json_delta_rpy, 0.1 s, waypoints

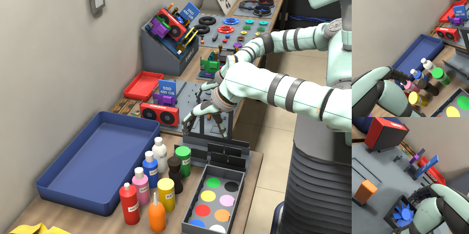R 543 -37 18, 0 1 -100, 100 -9 0, 58, tips 13 4 105, 17 75 106, 3 74 105. L 425 407 233, -6 0 -100, -100 -1 6, 81, tips 13 10 103, 18 -89 104, 3 -90 105. Base. Camera 216 1151 841, 30 -76 -58, -94 -34 -4

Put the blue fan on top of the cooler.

{"right": {"position": {"x": 0.3, "y": 0.4, "z": -0.8}, "rotation": {"roll": -0.6, "pitch": -0.3, "yaw": -0.1}, "grip": 0.63, "thumb": {"thumb_x": 0.0, "thumb_y": 4.0, "thumb_z": 0.0}, "index": {"index_x": 0.0, "index_y": -2.7, "index_z": 0.0}, "middle": {"middle_x": 0.0, "middle_y": -5.0, "middle_z": 0.0}}, "left": {"position": {"x": 0.2, "y": 0.2, "z": 0.0}, "rotation": {"roll": -0.2, "pitch": -0.3, "yaw": 0.0}}}
